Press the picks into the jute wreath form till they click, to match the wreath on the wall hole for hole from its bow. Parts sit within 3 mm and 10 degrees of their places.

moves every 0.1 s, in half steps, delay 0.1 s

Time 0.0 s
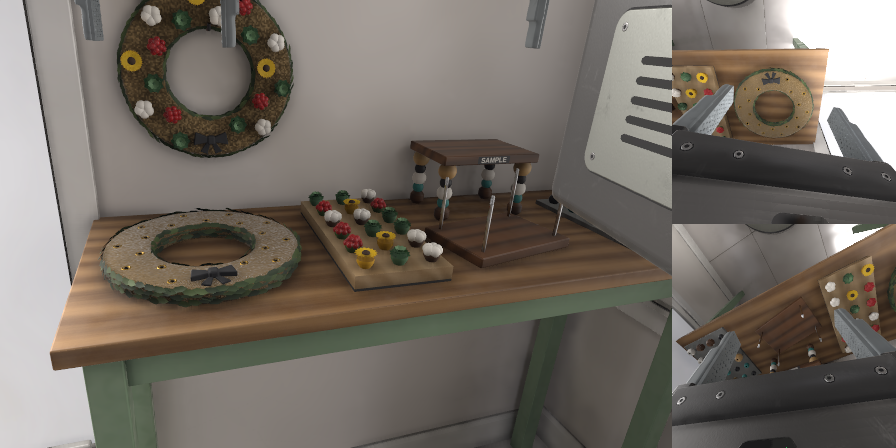C522 R569500395500600500400500492110e620401361 L457504365500600500400500493110e434416309

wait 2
L496500497500498500500
L491502495502496499500
L486506494504494498500
L482508491505492496500e484514472
L476512487506488495500e481518465
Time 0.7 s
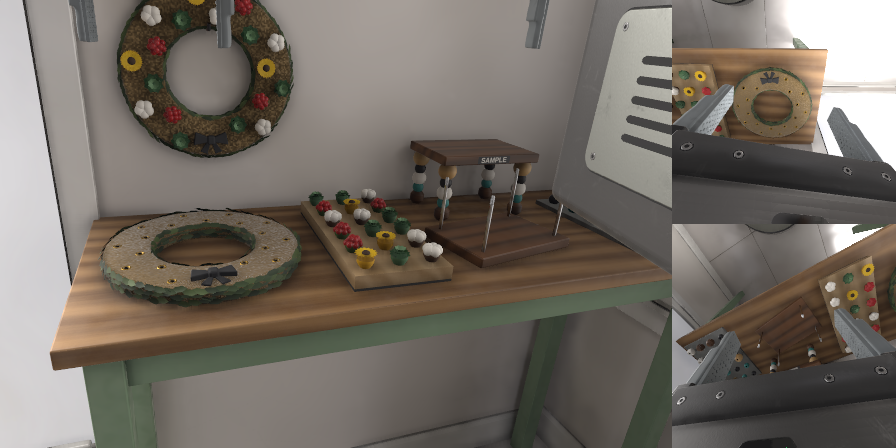C522 R569500395500600500400500492110e620401361 L454505364501600502401502489110e432419306

L473516486508486494500e476526456
L472522483510484493500e472536451
L473526482509484491500e469544451
L476532483510484488500e466552450
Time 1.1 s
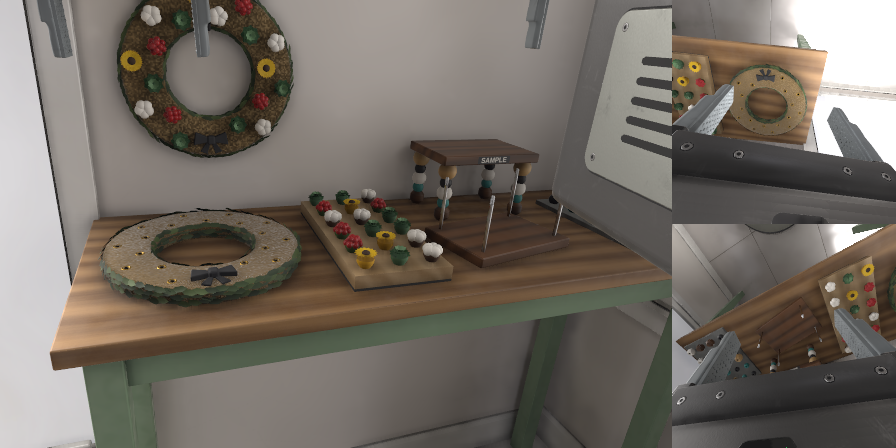C522 R569500395500600500400500492110e620401361 L450508361505600507402507481110e427425297

L480542483509484487500e465562452
L487550486510484484500e466570454
L497556490509484482500e467578460
L510560497509486482500e466588468
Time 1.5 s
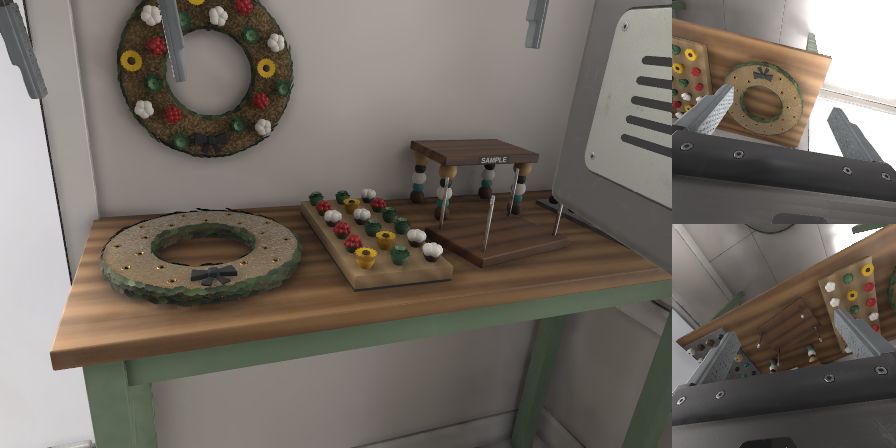C522 R569500395500600500400500492110e620401361 L446516358514598515406518471110e420438288

L521566503508490480500e469598482
L535568512508494480500e472602494
L548570521508496480500e477604507
L562568527508500480500e485604523
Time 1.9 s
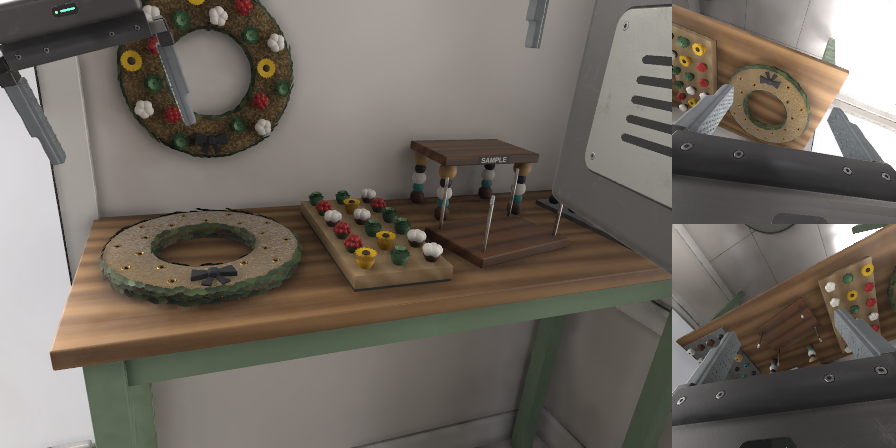C522 R569500395500600500400500492110e620401361 L451529359526594522411532467110e415457286

L577562534506506481500e486600540
L588556539507510483500e494594556
Re498498501 L598548545507514488500e499586572
L601542546506516490500e506576580
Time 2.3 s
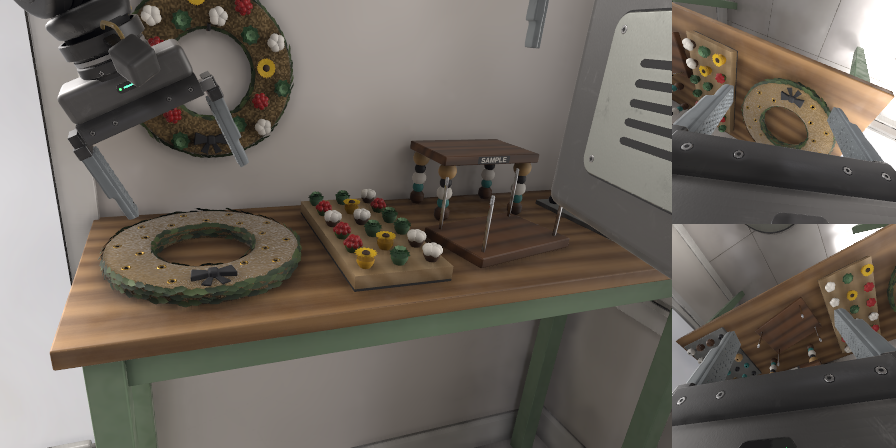C522 R569500395500600500400500492110e620401361 L466540366538589525414544472110e413476296

L607530550508522494500e512558597
L610526546507524496500e518542605
L603516543509526500500e522522605
L596510537509526505500e531512609
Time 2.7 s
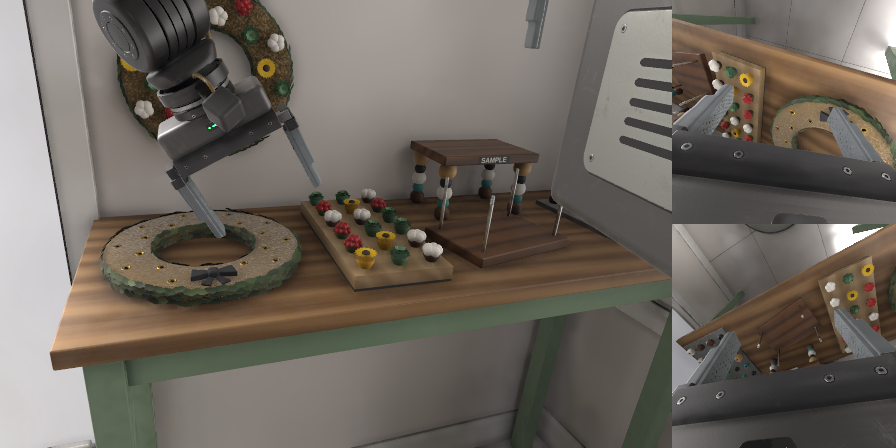C522 R569500395500600500400500492110e620401360 L486547375544587523413548486110e416485315

L587504533510526511500e531496605
L577500529512526514500e537482602
L564498526511526517500e542468600
L552496524511524519500e545456592
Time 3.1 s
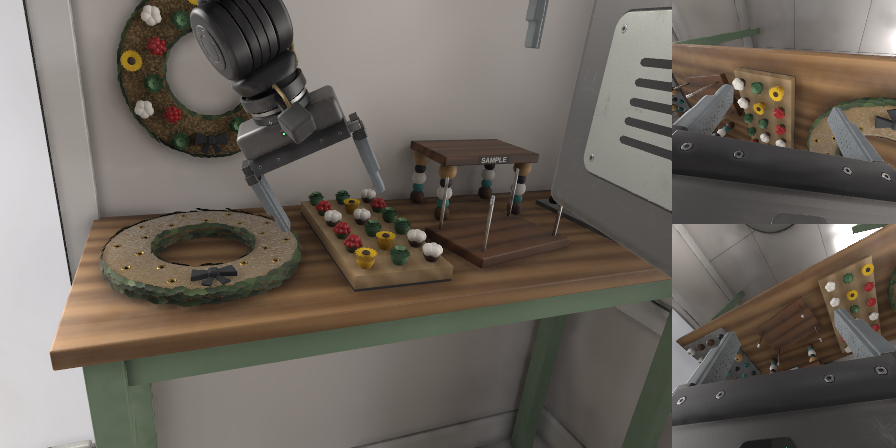C522 R569500395500600500400500492110e619400361 L503547382541589521409540508110e423482335

L540496523512522521500e545444583
L528492522513520522500e544442572
L518490522511518523500e544438563
L508490521511516523500e544440554
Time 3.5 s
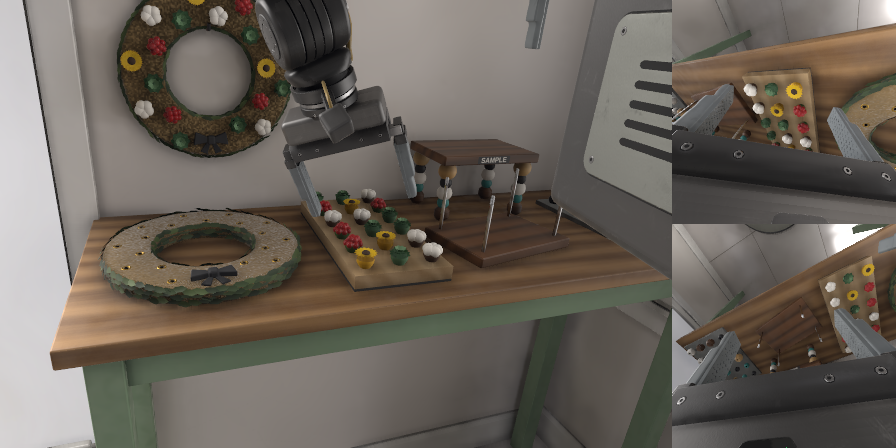C522 R569500395500600500400500492110e619400361 L509546387531592523406525523110e432471350

L501490520511514522500e538442541
L495486518511510522500e537440535
L493486517510508520500e535446530
L492490515509508518500e529456523
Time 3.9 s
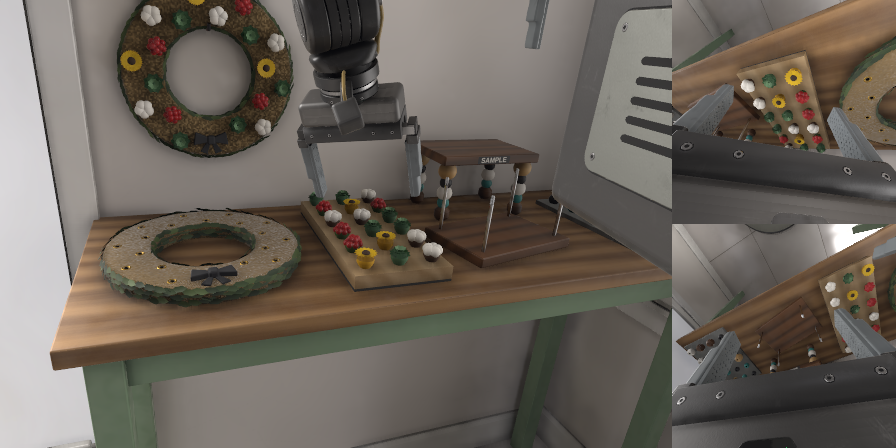C522 R569500395500600500400500492110e619400361 L509544390521594527406512531110e439460357

L491490513509506513500e522460514
L492492511507504510500e518466509
L493492508504502509500
hold
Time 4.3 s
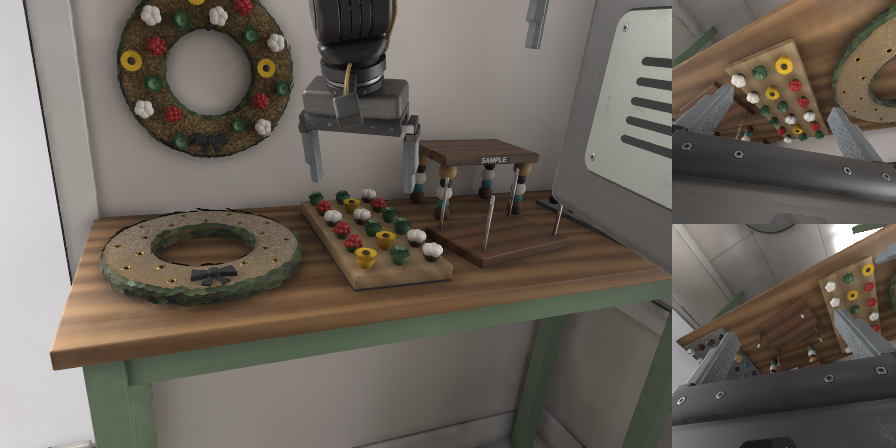C522 R569500395500600500400500492110e620401361 L507542393513594532406501535110e443454360

hold
hold
L503504501500502500460
L514520506500502500460
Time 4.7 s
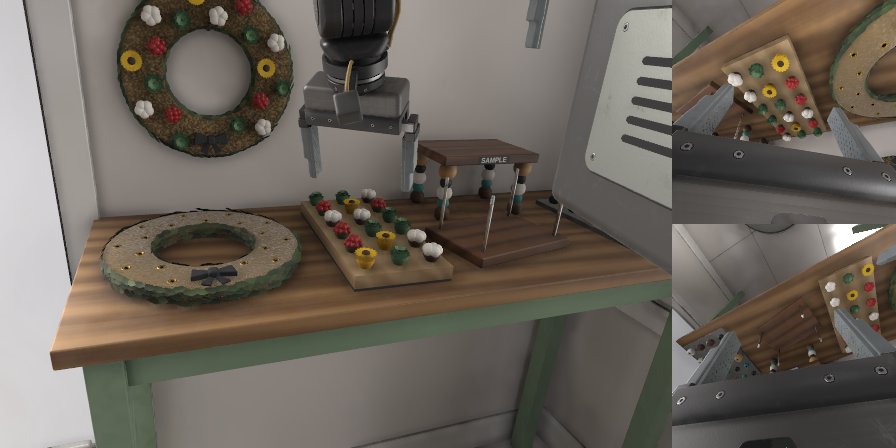C522 R569500395500600500400500492110e619401361 L507542393512594532406500535110e444454360

L529540513500500500460
L542558522500500500460
L551570526500500500460
L556574528502500499467
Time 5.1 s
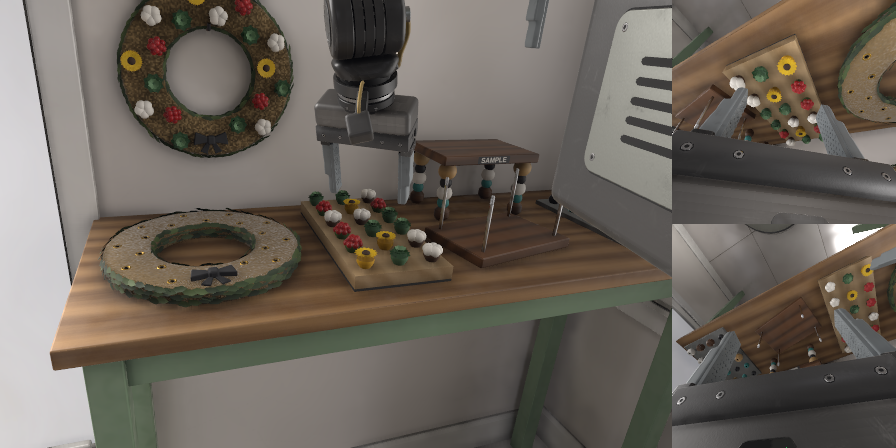C522 R569500395500600500400500492110e620401361 L514552396512594532407500536059e450461368

L553572525
L543558519e546544535
L531542514
L517522507
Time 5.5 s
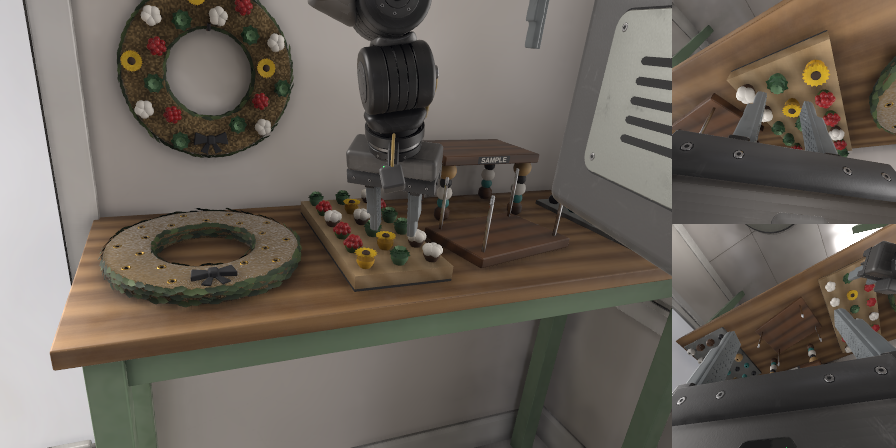C522 R569500395500600500400500492110e619400361 L522563400512594532407500535040e460470375

hold
hold
hold
hold
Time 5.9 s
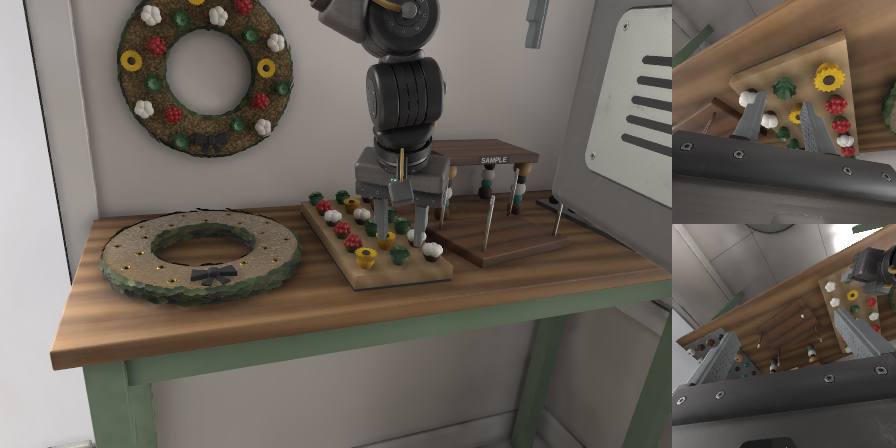C522 R569500395500600500400500492110e619400361 L523565401512594532407500536040e460471375

L503516501
L504530500
L502534499498500501500
L500522500
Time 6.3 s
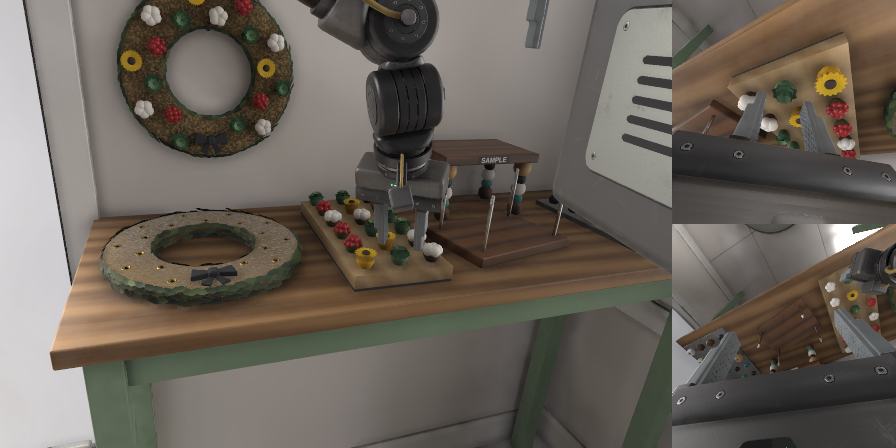C522 R569500395500600500400500492110e620401361 L524569401512594532407500535040e461475376

L500510500
hold
hold
L500500500500500500478
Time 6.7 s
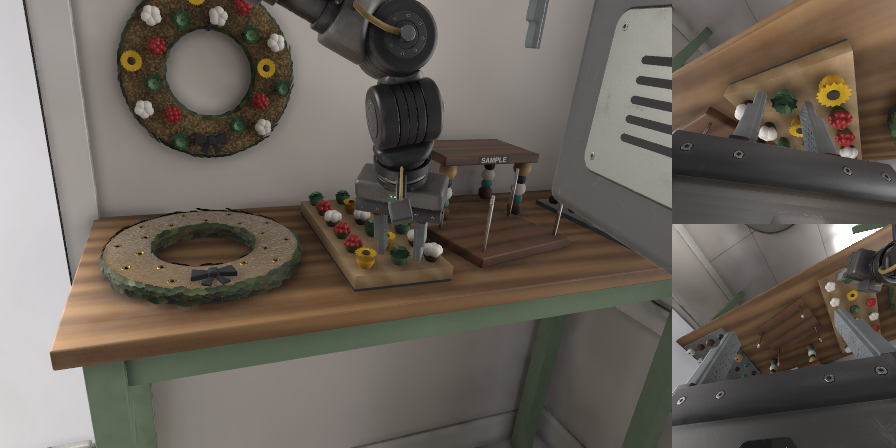C522 R569500395500600500400500492110e620400361 L524571401512594532407500536040e461476376

hold
hold
hold
hold
hold
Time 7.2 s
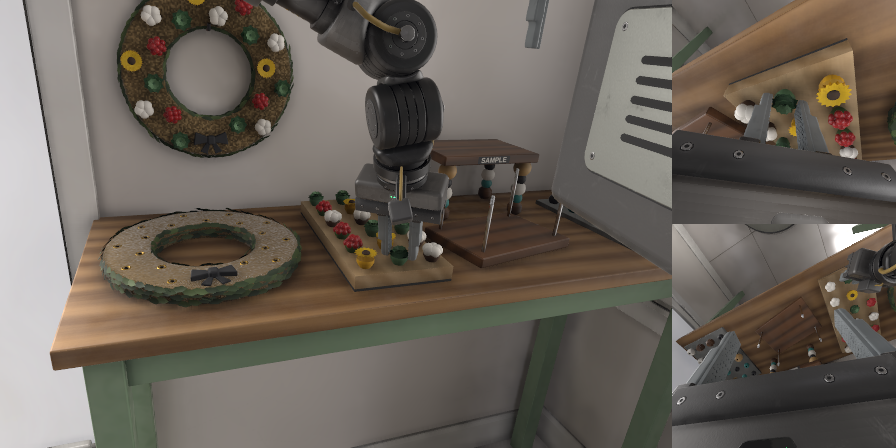C522 R569500395500600500400500492110e620400361 L524571401512594532407500536027e461476376

L499484498
L500456500
L487436497e487446491
L466436490e466444476
L438450482e439458457
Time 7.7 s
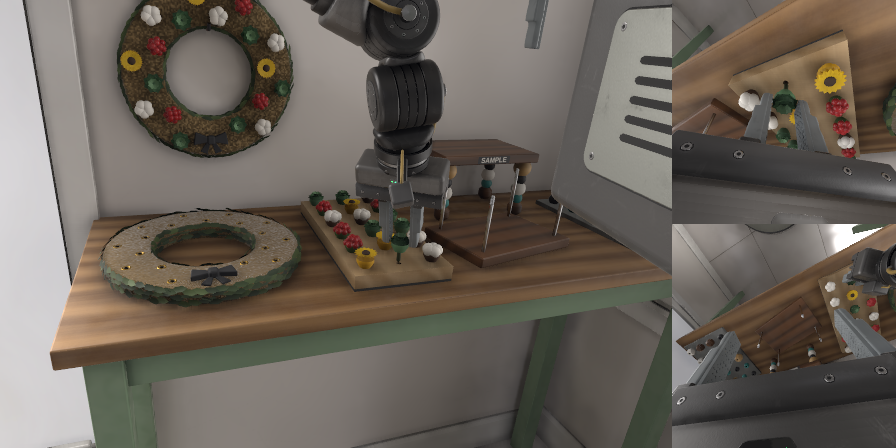C522 R569500395500600500400500492110e620401361 L521561400512594532407500536027e458468374

L413464476e416476437
L393478472e400492418
L388486471e398498405
L389492470e402500396
